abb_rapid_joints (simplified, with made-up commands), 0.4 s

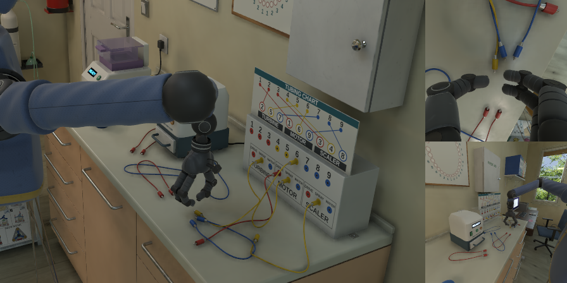R joints 115 46 -122 123 -73 11 -40, 607 -272 941, -9 -4 -99, -91 -40 10, 24, tips 0 -24 159, 15 22 160, -15 23 160. Torso joints 685. Base. Camera 79 -1747 1909, 33 84 -44, 94 -34 5
MoveAbsJ [114.6,45.9,-121.9,123.3,-73.3,11.0,-40.3], v10, fine, tool0;
g_MoveTo 24.3;
Set_thumb [0.0,-24.2,158.8];
Set_index [15.2,22.5,160.0];
Set_middle [-15.2,22.6,160.2];
Set_torso [685.0];
Set_base [0.0,0.0,0.0];

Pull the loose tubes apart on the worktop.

MoveAbsJ [113.8,47.6,-122.0,124.8,-71.6,6.9,-41.3], v30, fine, tool0;
g_MoveTo 19.4;
Set_thumb [0.0,-22.7,157.8];
Set_index [15.2,20.5,159.4];
Set_middle [-15.2,20.6,159.7];
